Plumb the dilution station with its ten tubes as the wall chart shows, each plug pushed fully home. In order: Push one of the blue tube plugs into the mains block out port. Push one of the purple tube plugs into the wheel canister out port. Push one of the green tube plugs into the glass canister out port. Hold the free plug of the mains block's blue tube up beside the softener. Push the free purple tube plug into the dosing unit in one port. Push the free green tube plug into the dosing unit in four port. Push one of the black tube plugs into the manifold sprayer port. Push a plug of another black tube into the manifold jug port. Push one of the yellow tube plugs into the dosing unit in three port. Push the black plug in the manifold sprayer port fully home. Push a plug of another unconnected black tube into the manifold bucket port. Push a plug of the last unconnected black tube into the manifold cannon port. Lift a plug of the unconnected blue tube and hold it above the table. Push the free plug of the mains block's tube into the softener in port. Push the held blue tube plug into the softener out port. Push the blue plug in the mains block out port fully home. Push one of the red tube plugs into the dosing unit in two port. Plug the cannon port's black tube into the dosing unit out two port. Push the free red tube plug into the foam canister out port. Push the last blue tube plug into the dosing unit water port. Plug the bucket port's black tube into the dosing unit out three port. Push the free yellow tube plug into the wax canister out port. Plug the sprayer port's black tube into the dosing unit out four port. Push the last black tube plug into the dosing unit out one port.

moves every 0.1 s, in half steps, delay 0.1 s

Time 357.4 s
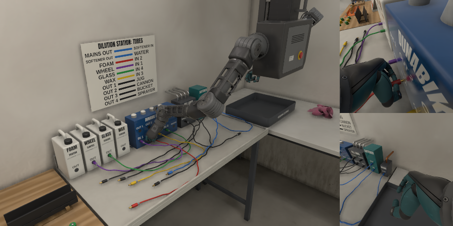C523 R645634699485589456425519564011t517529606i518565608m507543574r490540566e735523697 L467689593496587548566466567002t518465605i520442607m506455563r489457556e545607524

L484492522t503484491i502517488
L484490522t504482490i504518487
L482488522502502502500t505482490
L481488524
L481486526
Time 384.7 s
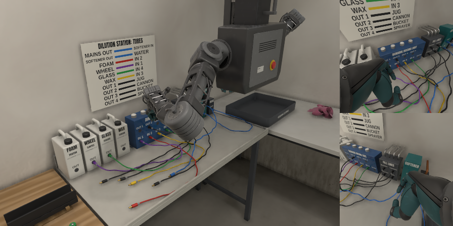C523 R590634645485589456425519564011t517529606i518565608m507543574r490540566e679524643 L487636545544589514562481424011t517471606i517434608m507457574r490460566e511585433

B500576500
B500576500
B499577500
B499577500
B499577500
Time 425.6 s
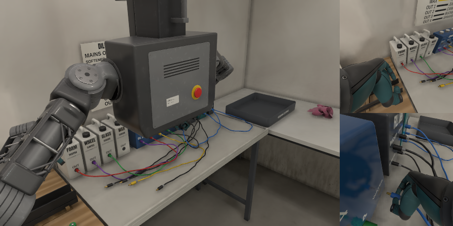C523 R508690624453588506571534562003t519533607i519556608m507545563r489543556e563574568 L394636454544589514563481424011t517471606i517434608m507457574r490460566e419585343

hold
hold
hold
hold
hold
hold
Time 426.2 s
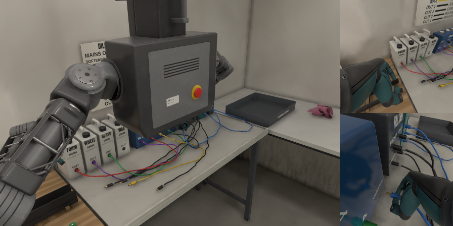C523 R508690624453588506571534562003t519533607i519556608m507545563r489543556e563574568 L394636454544589514563481424011t517471606i517434608m507457574r490460566e419585343

hold
hold
hold
hold
hold
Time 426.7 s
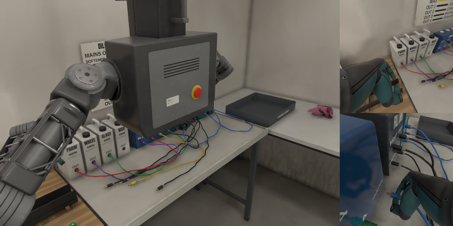C523 R508690624453588506571534562003t519533607i519556608m507545563r489543556e563574568 L394636454544589514563481424011t517471606i517434608m507457574r490460566e419585343

hold
hold
hold
hold
hold
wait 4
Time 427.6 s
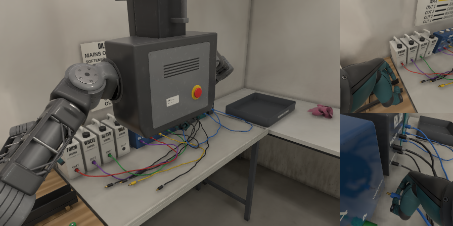C523 R508690624453588506571534562003t519533607i519556608m507545563r489543556e563574568 L394636454544589514563481424011t517471606i517434608m507457574r490460566e419585343

hold
R494498503502504504500
R489494507503510506500
R485494508500510504500t499510494
R487496510500510502500t499509494i502490494
R487498511502506502500
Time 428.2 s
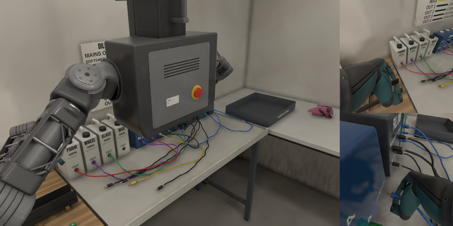C523 R506689625451586509573535558003t519533607i519556608m507545563r489543556e563575568 L395636454544589514563481424011t517471606i517434608m507457574r490460566e419585343

R487498513
Rt499509495
R496500502
Rt500511494i503487493
Rt500508495i502489494
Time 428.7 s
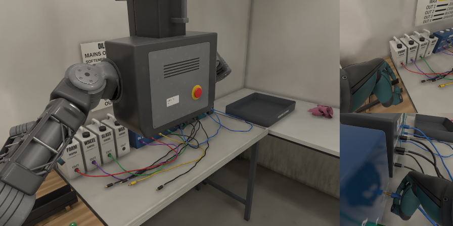C523 R504688627450586512575535557002t518534606i518556608m507545563r489543556e561576569 L395636454544589514563481424011t517471606i517434608m507457574r490460566e419585343

Rt501511494i503487493
Rt501513493i503485491
Rt501515491i503484489
Rt502517490i504482488
Rt502520488i504480486
R498500502t502518489i503481487
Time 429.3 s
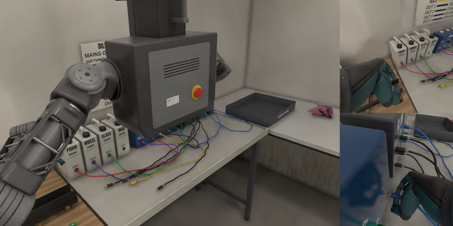C523 R503688628450586512574535557002t517534606i519556608m507545563r489543556e561576569 L395636454544589514563481424011t517471606i517434608m507457574r490460566e419585343

R496500504t501514492i503485491m500500499r500501499
Rt501509495i502489494
R496500502
Rt502512493i503487492
Rt502514492i503485490m500500501r500499501
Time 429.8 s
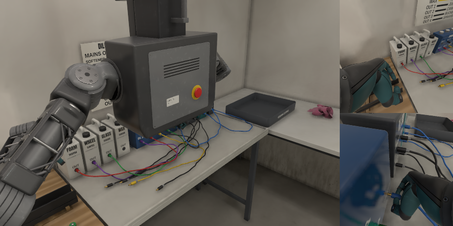C523 R503689628450586512574535557002t517534606i519556608m507545562r489544555e560576569 L395636454544589514562481424011t517471606i517434608m507457574r490460566e419585343

Rt502516491i504483489
Rt502518489i504481487
Rt503519488i505480486
hold
R498498502
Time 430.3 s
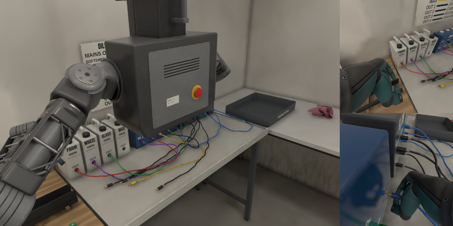C523 R503689628450586512574535557002t517534606i519556608m507545563r489543556e560576569 L395636454544589514563481424011t517471606i517434608m507457574r490460566e419585343

R497494506
R493492511
R487490513e489494507
R482490516
R480490516
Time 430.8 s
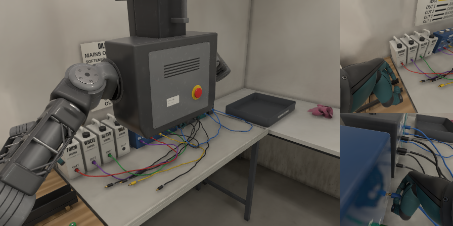C523 R503688628451586511575535557002t517534606i519556608m507545563r489543556e559576569 L395636454544589514562481424011t517471606i517434608m507457574r490460566e419585343

R478490517
R474490519
R472490521
R470488521
R470486521
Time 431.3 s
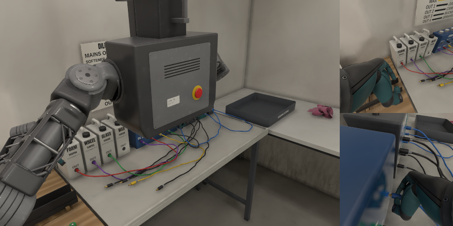C523 R502688629451587511575535556001t516535606i518557608m507545563r489543556e558576570 L395636453544589514562481424011t517471606i517434608m507457574r490460566e419585343

hold
R474488517503500506500
hold
hold
hold
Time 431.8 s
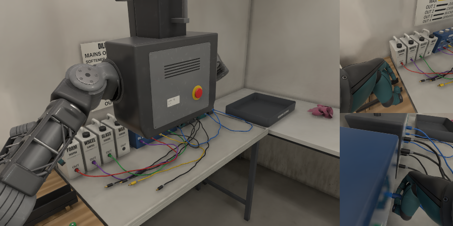C523 R501688630450586512575535556001t515535606i518557608m507545563r489543556e557576570 L395636453544589514562481424011t517471606i517434608m507457574r490460566e419585343

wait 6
R491490507t502510495i502488494
R504490500502498502500t500500501i500499500
R519474492t500498500i500502500
R530454485502498498500t500500499i500499499
R530442477507492491500t500497499i500502498
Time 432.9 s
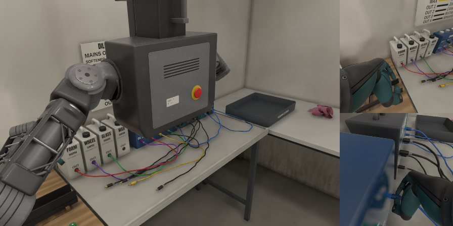C523 R502686630449585513574536557003t515535606i518559610m507545563r489543556e561575569 L394636454544589514563481424011t517471606i517434608m507457574r490460566e419585342

R517438474514486482500t501495501i499507499m500499505r500498505
R507432471520484478500m500499506r501497506
R507430469522482477500t502497501m500500506r501498507
R506434463520480478500m500500506r500499505
R503442455518478480500m499499505r500500504
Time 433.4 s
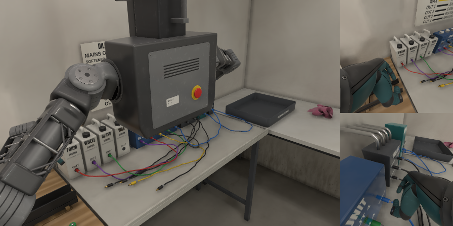C523 R508669623461590519571516569010t516529607i517565608m507544568r490540562e572565566 L394636454544589514563481424011t517471606i517434608m507457574r490460566e419585343

R497458440514474484500m499499504
R495474424509470491500
R494488410504466496500m500500501
R491496400500462498500
R490500396500462500500
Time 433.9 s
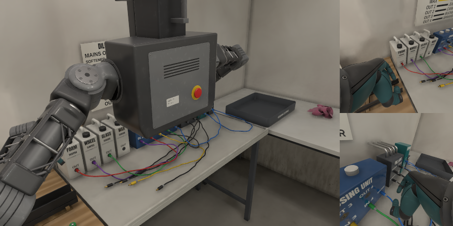C523 R507658606467592521553500585010t517529607i517565608m506543574r490540566e581560562 L395636454544589514562481424011t517471606i517434608m507457574r490460566e419585343

R488500397500462502500
R490500394498462500500
R488500395498462500500
R488504397500462500500
R486506397500462500500
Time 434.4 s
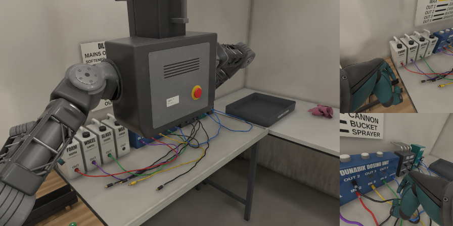C523 R504658577462592508520500598010t517529607i517565608m506543574r490540566e586557558 L395636454544589514562481424011t517471606i517434608m507457574r490460566e419585343

R486510397498462500500
R485516399498464502500
R485522399498464502500e483528508
R483526399500464500500e475536513
R479530404500464500500e469544514
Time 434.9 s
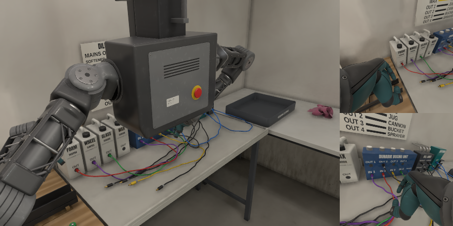C523 R501661553461592496490500599010t517529607i517565608m506543574r490540566e585561558 L395636454544589514563481424011t517471606i517434608m507457574r490460566e419585343

R481538402498464500500
R481540402498466500500
R481540402500466500500
R481540402500466500500
R481542404498468500500e451566497
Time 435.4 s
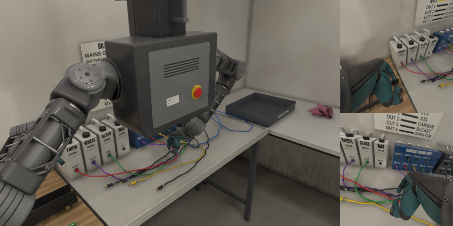C523 R495672523465592483455499589010t517529607i517565608m506543574r490540566e576576561 L395636454544589514563481424011t517471606i517434608m507457574r490460566e419585343

R484546411498472500500e449564494
R487546419500476500500e452562487
R492550424500480500500e458560481
R494550432500484500500e461556478
R496542448500488500500
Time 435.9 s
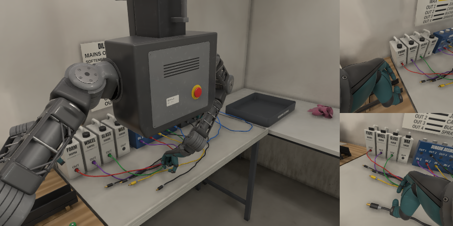C523 R491684500470592475435499576010t517529607i517565608m506543574r490540566e563593558 L395636454544589514563481424011t517471606i517434608m507457574r490460566e419585343

R498530466500492500500
R500516482
hold
hold
hold
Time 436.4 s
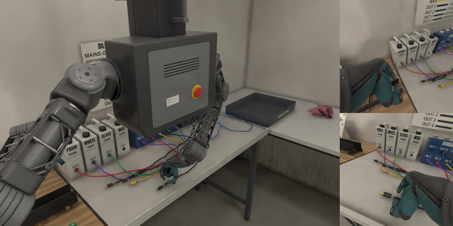C523 R490691491472592473430499572010t517529607i517565608m506543574r490540566e558600554 L394636454544589514563481424011t517471606i517434608m507457574r490460566e419585343

hold
R485510496498498500500
R471520491498496500500
R463528490498496500500
R469534491
R483536494e473522491
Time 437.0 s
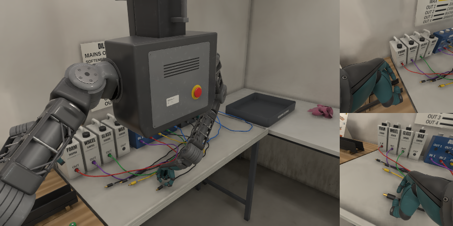C523 R485694490472592472429500570010t517529607i517565608m506543574r490540566e555603553 L394636454544589514563481424011t517471606i517434608m507457574r490460566e419585343

R494534497
R498520500
R502516502500500498500t499504501i500496501
Rt499504501
hold
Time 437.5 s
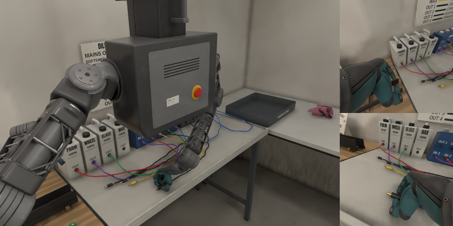C523 R483699489472592471429500570009t518530605i518564606m506543574r490540566e551606552 L395636454544589514563481424011t517471606i517434608m507457574r490460566e419585343

Rt499503501i500497502
Rt499498501i500497502
Ri500497502
Ri500497502
Ri500497502
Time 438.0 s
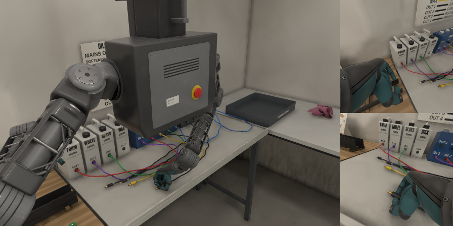C523 R482699490472592471429500570005t519531605i519559606m506543574r490540566e551606552 L394636454544589514563481424011t517471606i517434608m507457574r490460566e419585343

Ri500497502
Rt499503500i500499500
Rt499511496i501493496m500500498r500500498
Rt501518492i503486492m500500497r500500497
R504510500t501518491i503484491m500500497
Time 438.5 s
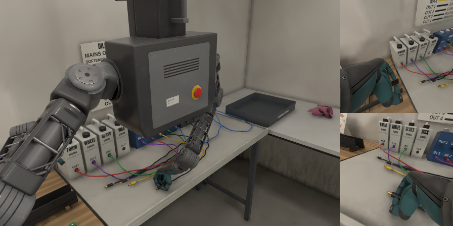C523 R483699489472592471429500570003t519533605i519557605m506543573r490540565e551606552 L394636454544589514563481424011t517471606i517434608m507457574r490460566e419585343

R504492500t501518491i504483491m500500497r500500497
R504472500m500500497r500500497
R501450506498506502500t501516492i503484491m500500497
R502436516498512504500t501512494i503487493m500500497r500501497e524472515
R505432526497522506500t500507496i502491495m500500497e530470515
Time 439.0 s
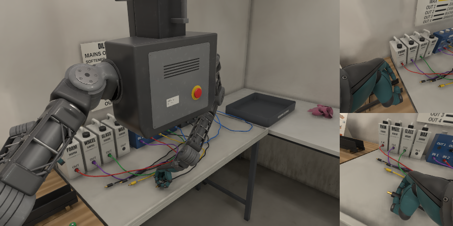C523 R483694490472592471430501571000t518535605i519557607m506544568r490540560e554604553 L394636454544589514563481424011t517471606i517434608m507457574r490460566e419585343

R506432536495530511500t501506496i502492495m500500497r500501497e535470510
R506434540493536513500t500509496i502490494m500500497e539472508
R507436542493538511500t501511494i502487492m500501498r500501498
R507440547495536511500t501513493i503486491m500501498
R508446553497536508500t502515491i503484489m500501499r500501499
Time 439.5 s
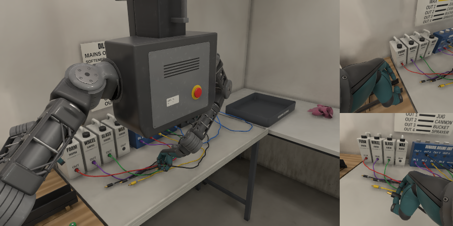C523 R484676499457587477451500587001t518535605i519557607m506544564r490542557e563596556 L395636454544589514563481424011t517471606i517434608m507457574r490460566e419585343

R511454563497538506500t502517490i503483488r500501499
R512462571497538506500t502515492i504485490
R515470579500538504500t501511494i502488492m500501499e522464514
R516474587500538500500t501506497i502492495
R514476591500540500500t501507496i502491494
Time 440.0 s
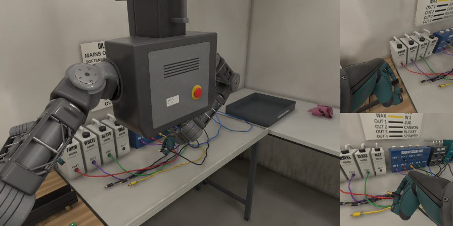C523 R487665515447584489480500598001t518535605i519557607m506545563r490543555e571587558 L394636454544589514563481424011t517471606i517434608m507457574r490460566e419585343

R516480593502540500500t501506497i500491495
R516480591502538500500i500491495
R512480593500538500500m500499501
R510486593500538498500
R509492596499538494500
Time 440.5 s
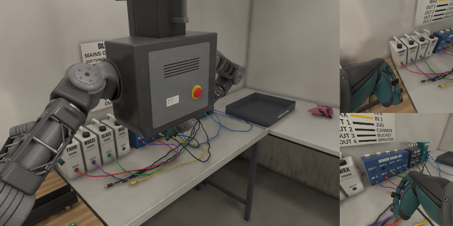C523 R491658542446584510519500598002t519534606i519557607m506545562r490543555e576578560 L395636454544589514563481424011t517471606i517434608m507457574r490460566e419585343

R505498596497538492500
R503502598497538492500i502492495e484488516
R499508599495536491500e476494517
R497514599493536489500e472502515
R495518595491534489500t501509495i502490494e474504515
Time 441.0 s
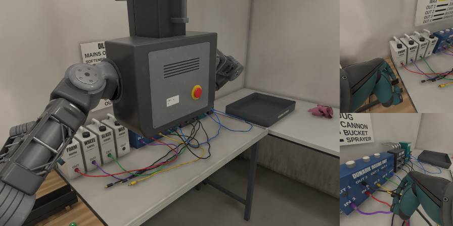C523 R493658565456587524548501587002t519534606i519557607m506545563r490543555e573574563 L395636454544589514563481424011t517471606i517434608m507457574r490460566e419585343

R492520587489530491500t501511494i502488493
R488522576484524500500t501513493i501486491
R487524560481518508500t502515491i502484489
R485528546476512515500t502517490i504483488
R482530534474508519500t502518490
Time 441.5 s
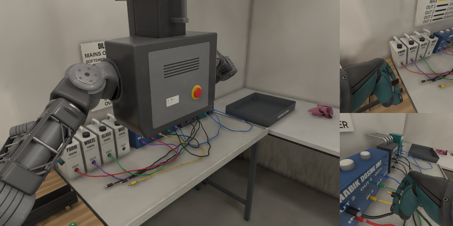C523 R491664590466591522571510570001t519534605i519557607m506545563r490543555e568575566 L394636454544589514563481424011t517471606i517434608m507457574r490460566e419585343

R477530531476506521500
R475528529480504518500i504482488
R475522527
R477514525496500504500
R483508514498500502500t502516491i504484489
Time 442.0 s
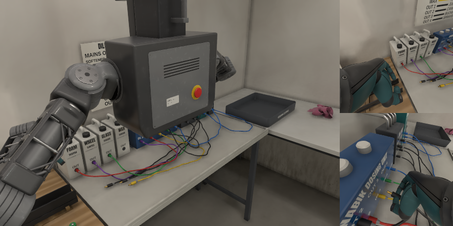C523 R485671598453588507571533562001t519535605i519557607m506545563r490543555e566575566 L395636454544589514563481424011t517471606i517434608m507457574r490460566e419585343

Rt501512494i503487492m500501499
Rt501507497i502491495r500501499
Rt501506497i502492495
hold
Rr500500501
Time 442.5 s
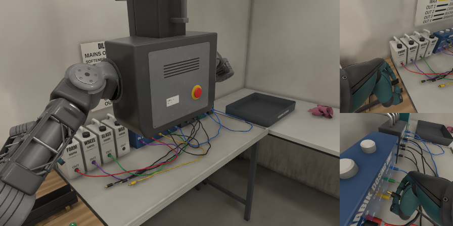C523 R482672599452588506571534562002t519534606i519557607m506546562r490544555e564577567 L395636454544589514563481424011t517471606i517434608m507457574r490460566e419585343

hold
hold
R495500507502494502500
R489500509502490504500
R487500511502490504500
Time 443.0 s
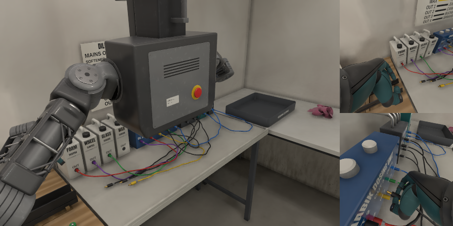C523 R482672600452587506570534563002t520534606i520557607m506546562r490544556e564577567 L395636454544589514563481424011t517471606i517434608m507457574r490460566e419585343

R485500512502494504500
R485500512502496502500
R487500513
R493500509
hold
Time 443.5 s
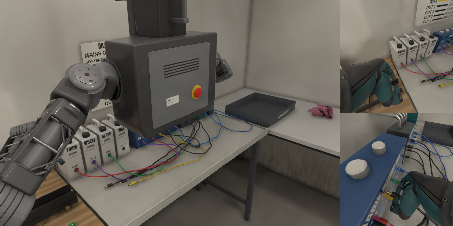C523 R478672603450586505566534567002t519534606i520557607m506546562r490544556e563577567 L395636454544589514563481424011t517471606i517434608m507457574r490460566e419585343

R498498502t500509496i501489494m500499501r500499500
Rt501511495i502488492
Rt502513493i503486491
Rt502515492i503485490
Rt502517490i504483488
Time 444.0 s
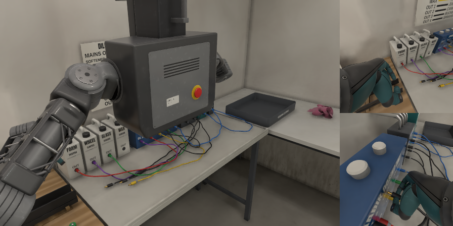C523 R478672603450586505566534567002t519534606i519557607m506545563r490543556e563578567 L395636454544589514563481424011t517471606i517434608m507457574r490460566e419585343

Rt502518490i504482487
Rt502519490i504481487
R496496504t502515493i503484490m500501499
R495490507t502512495i503487493
R489488511t501510496i502489494
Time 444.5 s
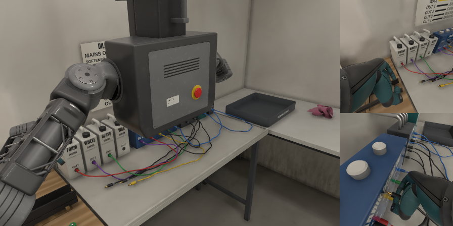C523 R478672603450586505566534567002t518534606i519557607m506545562r490543556e563578567 L395636454544589514563481424011t517471606i517434608m507457574r490460566e419585343

R482488516500500502500t502512494i503487491e489494507
R478490517t503515493i504485490
R479492514t503517491i504483488m500499501
R478492517t504519489i505481486
R476490517t504520489i505480485
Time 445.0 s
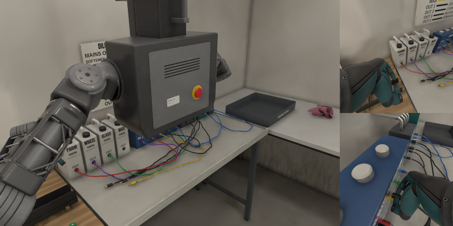C523 R477671605450586505566534567002t517535606i518557608m506545562r490543556e561577568 L395636454544589514562481424011t517471606i517434608m507457574r490460566e419585343

R474488517
R476486517
hold
R476486517t503520488i504480487
R476486517
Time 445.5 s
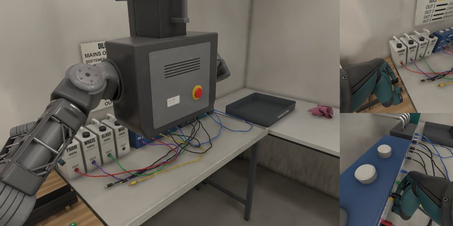C523 R476671606450587505566534566001t516535606i518557608m506545563r490543556e560578568 L395636453544589514562481424011t517471606i517434608m507457574r490460566e419585343

hold
hold
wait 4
R491490507t504513493i503486491
R504490500t501503498i501496498
R519476492502498500500t500498500i500501500
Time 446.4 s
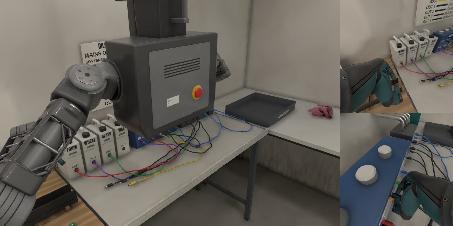C523 R476670606450586505566535567001t515535606i518558609m506545563r490543556e560577568 L395636454544589514563481424011t517471606i517434608m507457574r490460566e419585343

R532460480504496498500t499499500
R532462458509492493500t499497500i500502499
R523476437515486486500t501495501i499508499m500499505r500498504
R513484420520482484500t502495501i499507499m500498507r500499505
R513484416522480481500i499504500m500499509r500500507
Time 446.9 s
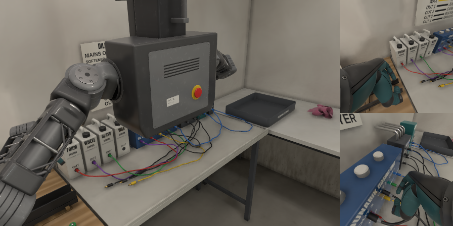C523 R482663598454588508563526573006t515532606i518561608m506544564r490542556e568573567 L395636454544589514563481424011t517471606i517434608m507457574r490460566e419585343

R510486412522478481500t502499500i500501500m500500506r500499506
R504490413521476486500t501499500m500501504e492514499
R498500412515472488500r500499503
R490506413511470493500
R482512409506466495500m500500501
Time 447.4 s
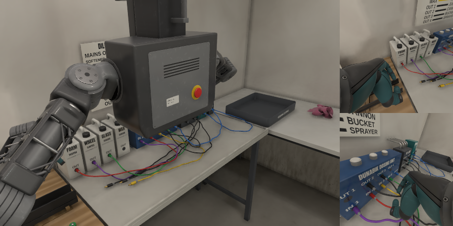C523 R484660573464592516546502589011t517529606i518565608m506544573r490541565e567576566 L395636454544589514563481424011t517471606i517434608m507457574r490460566e419585343

R476516410502464498500
R472518413500464500500
R472520413500462500500e479528496
R472520411498462500500e475526497
R470518413498462502500
